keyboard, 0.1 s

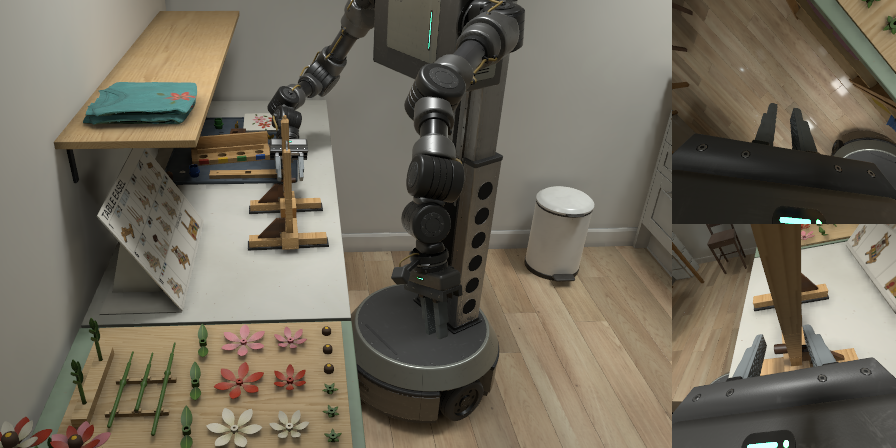R -127 839 1696, 9 50 -86, -99 -5 -14, 53. L 192 778 938, 13 95 -29, -53 32 79, 20. Base. Camera 1734, 0 51 86, 100 -1 0

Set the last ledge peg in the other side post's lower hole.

R> a1 r3 w6
